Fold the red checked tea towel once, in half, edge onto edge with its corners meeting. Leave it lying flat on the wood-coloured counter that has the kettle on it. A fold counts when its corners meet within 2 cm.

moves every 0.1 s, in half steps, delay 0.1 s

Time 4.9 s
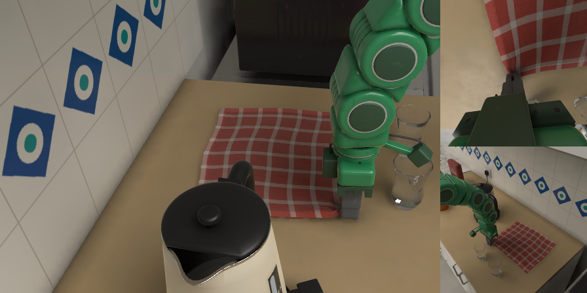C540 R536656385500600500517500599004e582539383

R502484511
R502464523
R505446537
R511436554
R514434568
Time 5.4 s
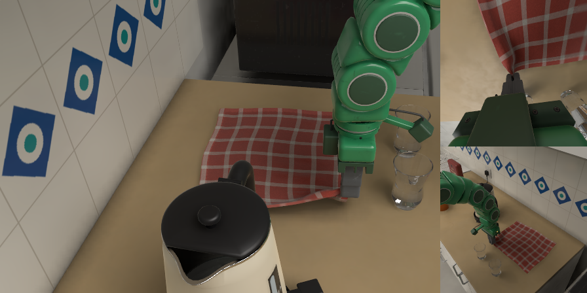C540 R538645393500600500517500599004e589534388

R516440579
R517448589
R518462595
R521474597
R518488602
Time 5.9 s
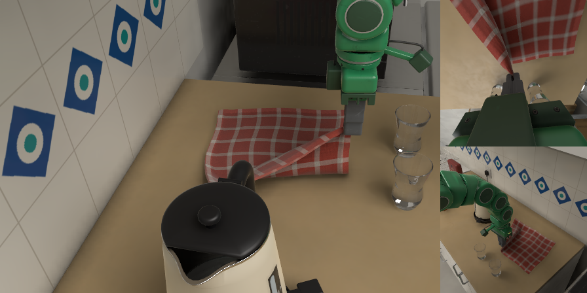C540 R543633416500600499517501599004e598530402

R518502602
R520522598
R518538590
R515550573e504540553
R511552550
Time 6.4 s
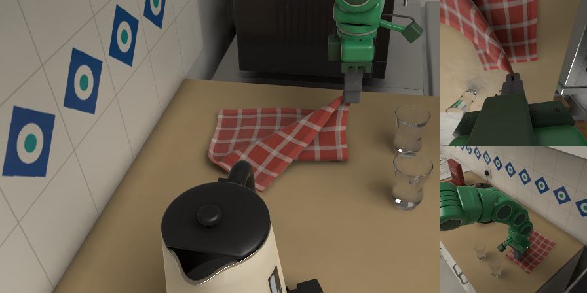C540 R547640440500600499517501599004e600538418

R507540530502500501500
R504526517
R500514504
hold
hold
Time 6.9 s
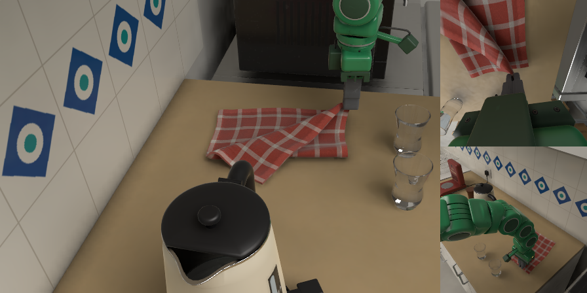C540 R548646445500600500517500599004e600542422

hold
R500504507
R501508513
R504516517
R504524517
R503524514
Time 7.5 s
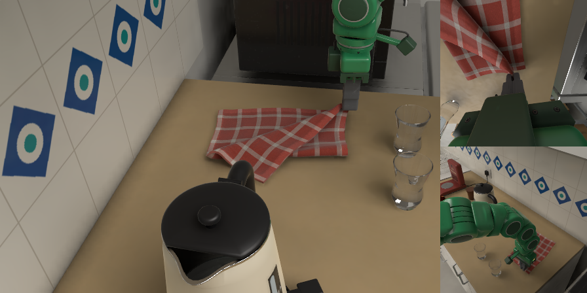C540 R549649448500600500517500599004e599544424

R503516507500500500512
R502508501
R500502500
hold
R501498503500500500508
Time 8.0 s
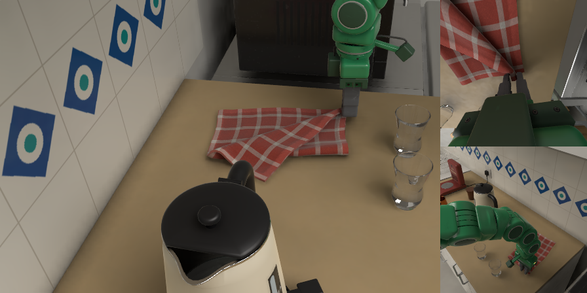C540 R549652449500600500517500599016e599546425

R501496513
R503492521
R500476514
R492460497
R475444477
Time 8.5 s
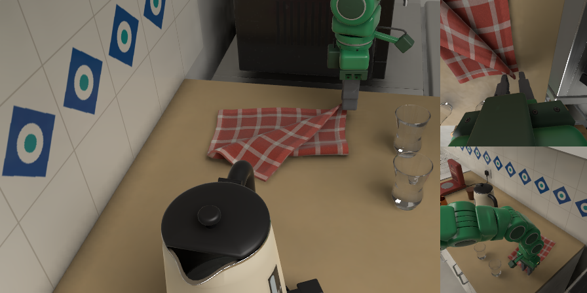C540 R549647451500600500517500599024e600544425

R459438460500498500506
R445446446500494500500
R433460438500492500506
R427474432500490500500
R426486429500488500504
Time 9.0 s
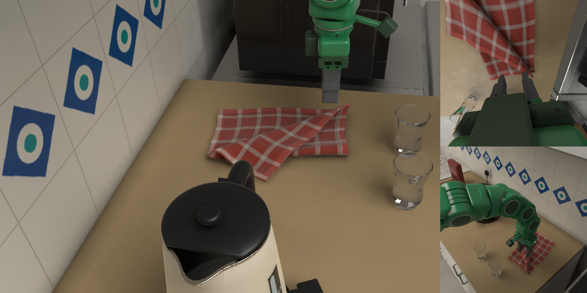C540 R533634437500600500511500599036e589538413

R426494429500486500500
R424500430500486500500
R425510428500488500500
R428518430500488500500
R434522439501488503500
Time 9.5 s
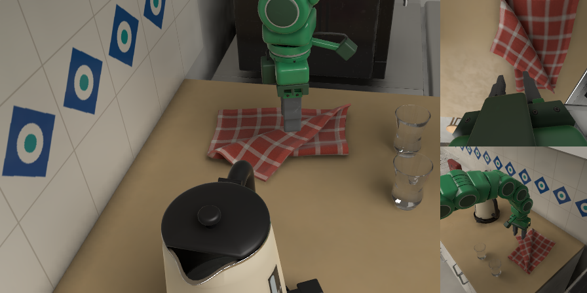C540 R513636418501600500499500600040e571542398

R443524447501490503500
R461526461499492502500
R476520478
R491508492500498500500
hold
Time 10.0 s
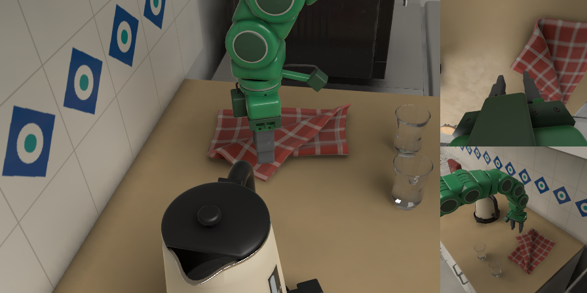C540 R504641409501600500493500600040e563547392

R500498500
hold
R500500500
R502506497499498502500
R505516496
R505532496500498500500
R505546496500496500500
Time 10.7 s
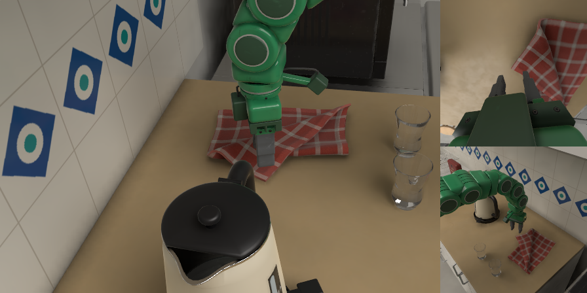C540 R504643408500600500492500600040e563548392

R504554498
R501550498500498500500
R500538500
R502524501e498518506
R502512501
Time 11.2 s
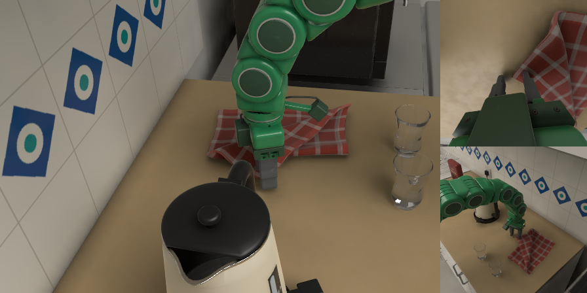C540 R504655408500600500490500599040e561554393

R501508498
hold
hold
R501506503498500499493
R500504507498500499485
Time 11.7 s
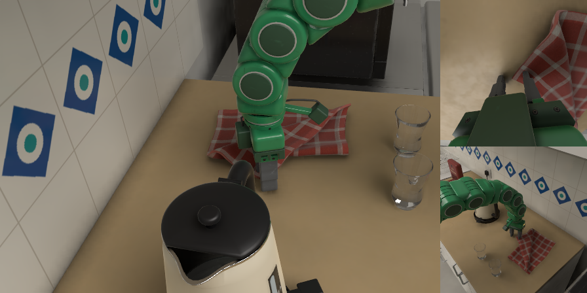C540 R504655408500600501490499599040e561554393

R501504510
R502504508500500500490
R501504510500500500490
R500504507498500499495
R501504510
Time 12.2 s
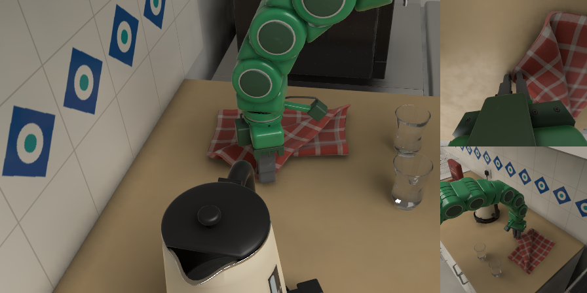C540 R504655410500600501490499599010e561554395

R501504510
R500504507
R500504504
R499504502500500500495
R499504502500500500495
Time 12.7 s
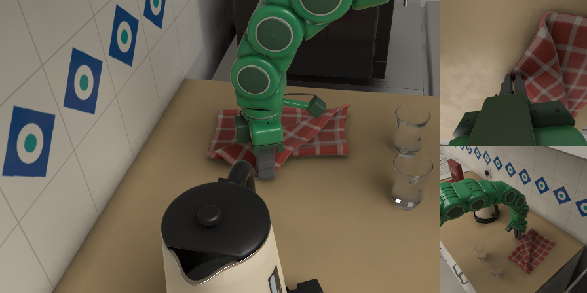C540 R504655412500600500490500599004e561555395

hold
hold
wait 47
R498496503501502503500
R496484510500506504500
R492466521500508507500
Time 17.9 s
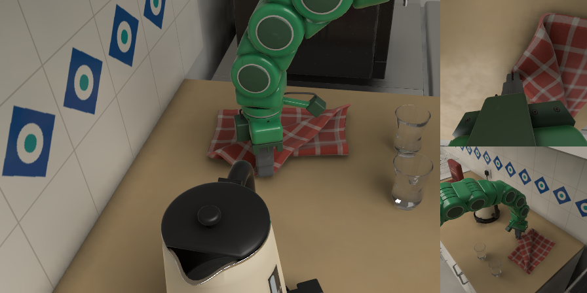C540 R504654412499600500491500600003e561554396

R487448532500508507500
R482436550500510507500
R478434564502510508500
R475442577502510508500
R472454584501512510500
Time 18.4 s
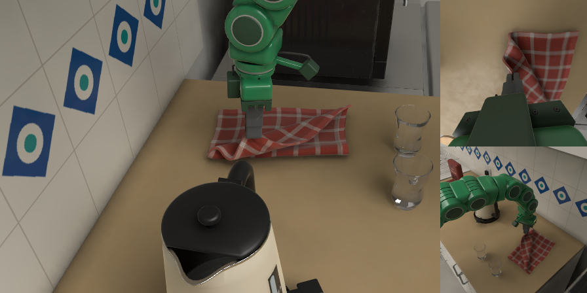C540 R499638427492600501500499600003e564550402

R470470592501512510500
R470488595502512508500e476546534
R469506597502512508500e471560534
R473528590502510508500e470568536
R478540571502510508500
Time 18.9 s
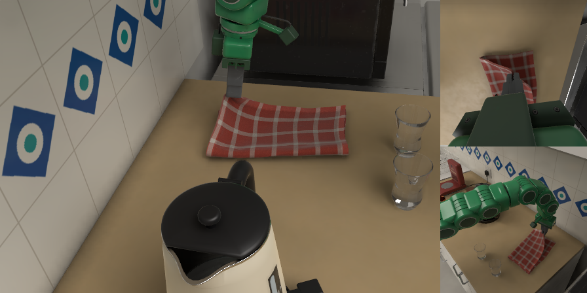C540 R491636451484599502510500599003e557562412

R484548551502510508500
R490538531502508508500
R495530516501506506500
R498516503501504503500
hold
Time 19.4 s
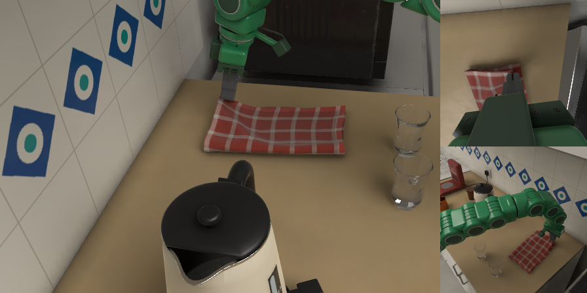C540 R489645459479598503517500599003e556570416

hold
hold
R498504503
R498510506
R498522506
R498528506
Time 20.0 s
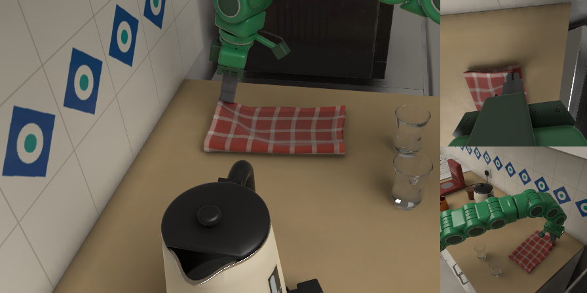C540 R488647460479598504517500599003e556572416

R500524504
R501514503502500501513
R500506500
hold
hold
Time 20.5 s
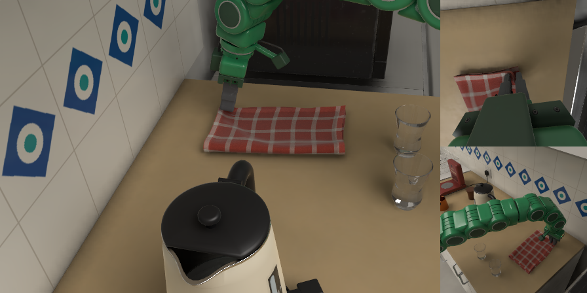C540 R488651460478598504517499599016e555573417

R500500500500500500504
R497502508
R496502517500500500504
R495502523
R496502526e488532511
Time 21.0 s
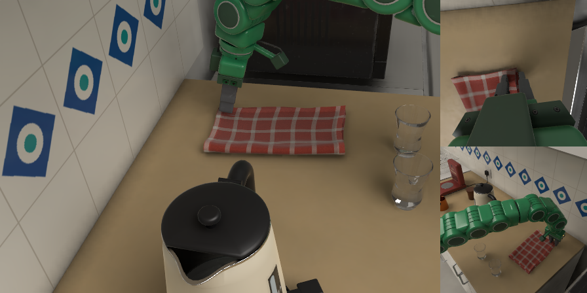C540 R487652463478598504517499599024e554576418

R494504525
R493500522500500500500
R497480512
R502460501
R512436493
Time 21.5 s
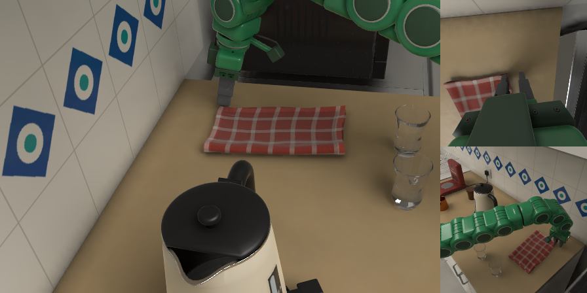C540 R486650467478598504517500599024e552579420

R521420485499500497516
R534414477499500494500e525434480
R545422470498500492525e531430477
R553432465498500492500e541424476
R558442461496500491518
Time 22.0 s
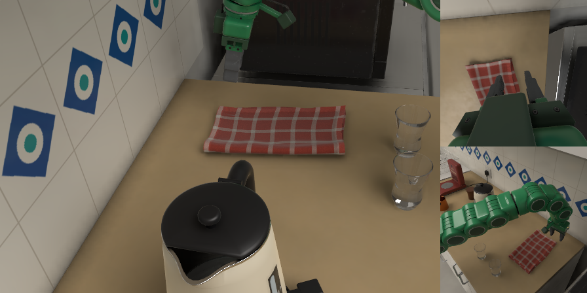C540 R495629462482598504517500599056e560561416

R562452459498500489500
R565460458498500489500
R567464455498500489516
R571474453498500489500e559446486
R573478452498498489508e562452488
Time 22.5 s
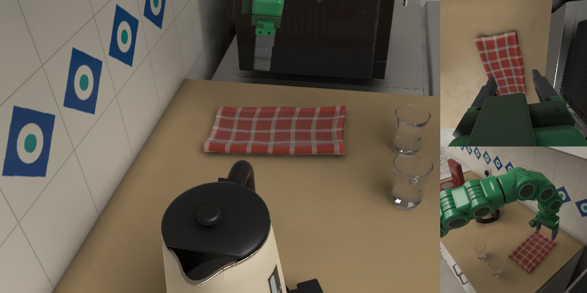C540 R512618451490599502518499598088e576542412

R573486452498498489500
R571494455496500488500
R554496468496500491500
R533500478496500491500
R516500489
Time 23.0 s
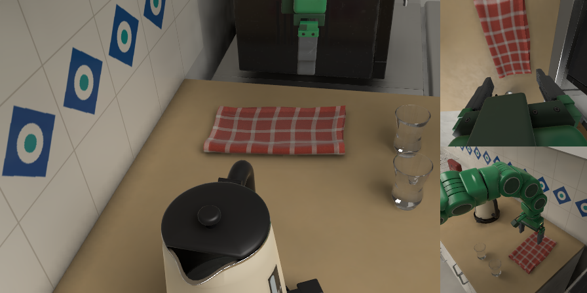C540 R528615441498600501517500599094e588533410

hold
R503500499
hold
hold
hold
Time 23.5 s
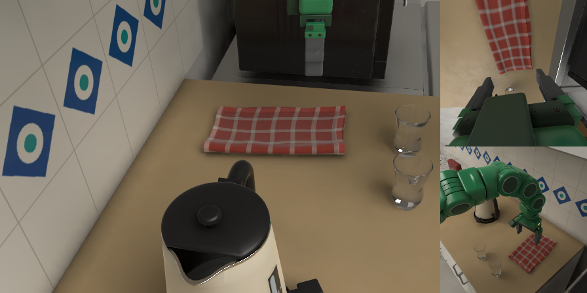C540 R530615440500600500517500599094e588533410

hold
hold
R500500500
hold
hold
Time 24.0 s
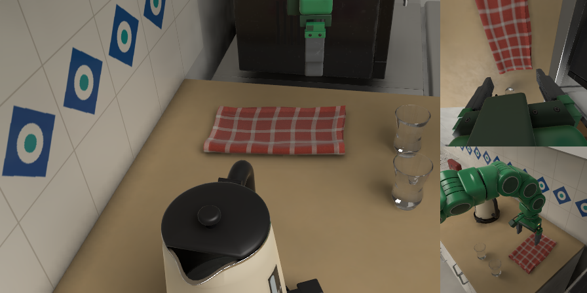C540 R530615440500600500517500599094e588533410

done
